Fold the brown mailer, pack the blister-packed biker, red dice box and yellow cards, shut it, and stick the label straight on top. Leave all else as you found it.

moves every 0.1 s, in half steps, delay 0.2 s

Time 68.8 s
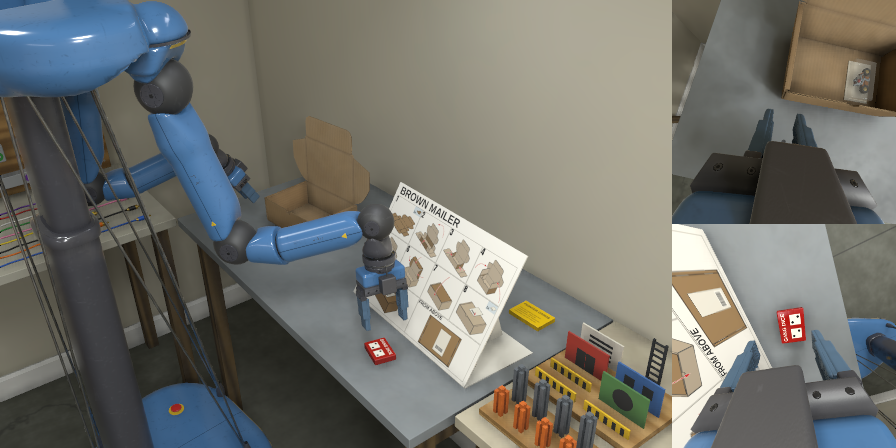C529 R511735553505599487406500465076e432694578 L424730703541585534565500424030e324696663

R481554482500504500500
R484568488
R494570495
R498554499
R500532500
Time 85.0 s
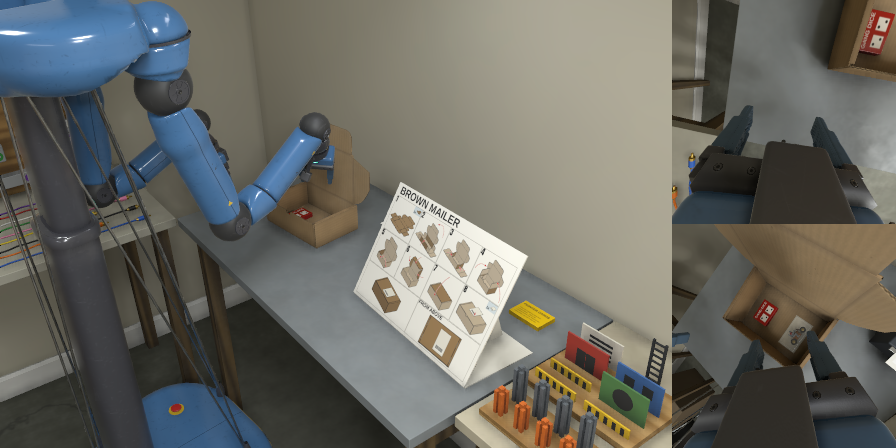C529 R473710685495585553599511492063e426694603 L402729713517598513563500422084e331697661

R498448499e503458502 L498450499e503460502
R498450499e502458501 L498450499e503460502
R500458500e500460500 L500456500e502460501
R500464500e498460499 L500462500e502460501
R500462500e500460500 L500462500e502460501
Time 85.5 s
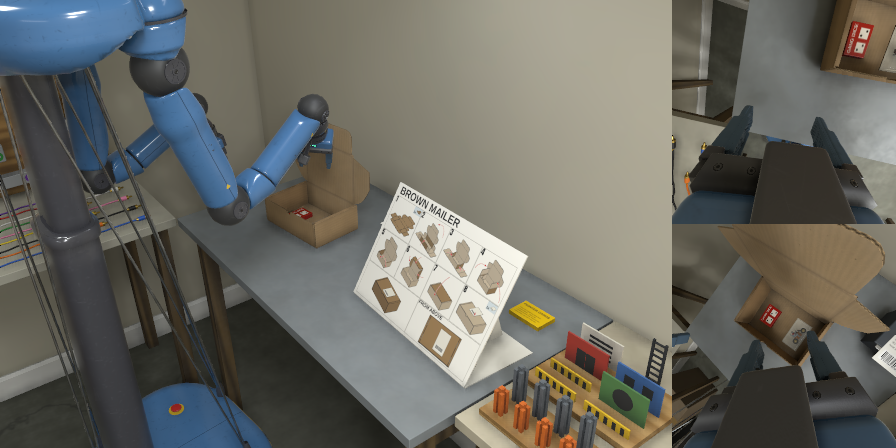C529 R473696685495585553599511491063e426681603 L402715713517598513563499422084e331685662

R500460500e500460500 L500460500e502460501
R500460500e500460500 L500460500e502460501
R500462500e498460499 L500462500e500460500
R500468500e497462498 L500468500e498460499
R500482500e495470496 L500482500e497468498
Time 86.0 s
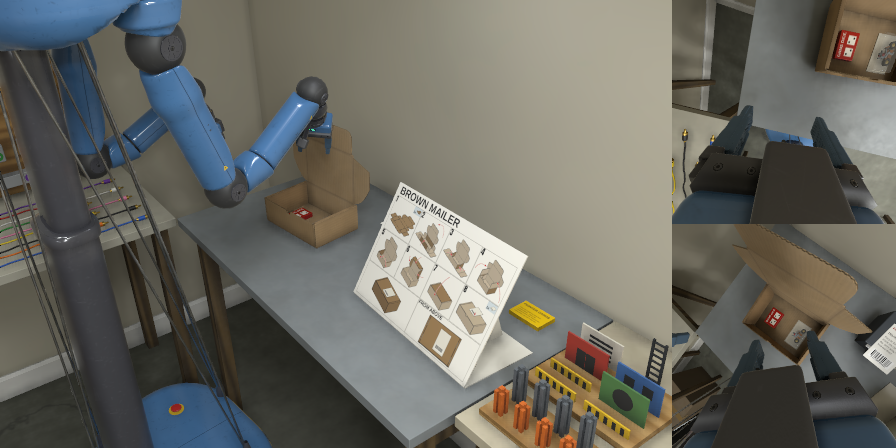C529 R473686686495585553599511492063e426673603 L402705713517598513563499422084e331676662

hold
hold
hold
hold
hold
